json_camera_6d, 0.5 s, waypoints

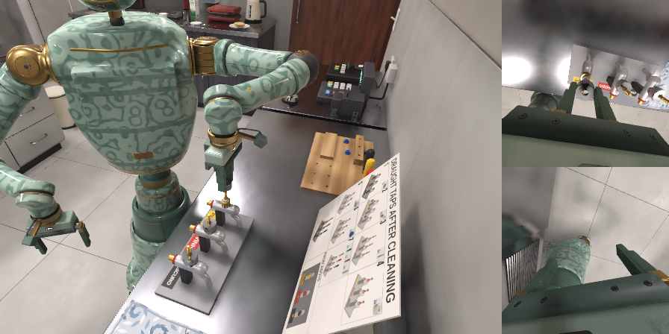R -556 237 877, -2 79 61, -97 13 -20, 110. L -64 38 738, -2 79 61, -34 57 -75, 32. Base. Camera 1561, 2 -79 -61
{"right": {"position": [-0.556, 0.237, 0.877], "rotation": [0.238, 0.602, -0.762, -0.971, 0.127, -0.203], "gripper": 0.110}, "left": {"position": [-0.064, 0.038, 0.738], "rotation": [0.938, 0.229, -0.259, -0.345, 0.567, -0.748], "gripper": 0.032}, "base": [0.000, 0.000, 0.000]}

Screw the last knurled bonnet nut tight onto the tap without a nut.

{"right": {"position": [-0.556, 0.237, 0.877], "rotation": [0.238, 0.601, -0.763, -0.971, 0.127, -0.203], "gripper": 0.110}, "left": {"position": [-0.065, 0.057, 0.752], "rotation": [0.938, 0.228, -0.259, -0.345, 0.568, -0.748], "gripper": 0.024}, "base": [0.000, 0.000, 0.000]}
